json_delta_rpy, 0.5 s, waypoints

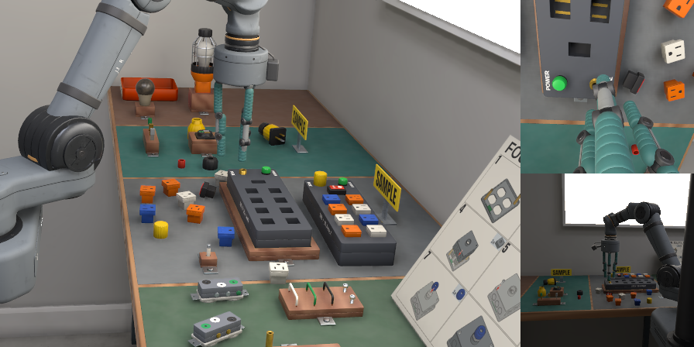R 515 294 917, 1 0 -100, -66 -75 -1, 39. Base. Camera 229 -1182 1425, 21 91 -34, 98 -20 7

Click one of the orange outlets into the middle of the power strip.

{"arm": {"position": {"x": -101.2, "y": 9.7, "z": -27.7}, "rotation": {"roll": -0.3, "pitch": 0.4, "yaw": -11.4}, "grip": 0.39}, "base": {"forward": 0.0, "left": -0.2, "turn_left": 0.0}}
